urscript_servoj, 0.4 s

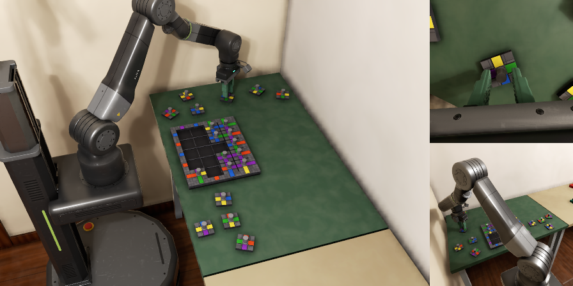R joints -32 49 71 0 60 81, 586 254 37, 0 0 -100, -75 -66 0, 29. Torso joints 389. Base. Camera 143 -1078 1079, 20 70 -69, 96 -28 0
servoj([-0.5634, 0.8612, 1.2420, -0.0048, 1.0388, 1.4122])
rq_move(187)
set_torso([0.389])
set_base([0.000, 0.000, 0.0000])

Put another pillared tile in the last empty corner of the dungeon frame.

servoj([-0.5617, 0.8742, 1.2488, 0.0002, 1.0155, 1.4078])
rq_move(211)
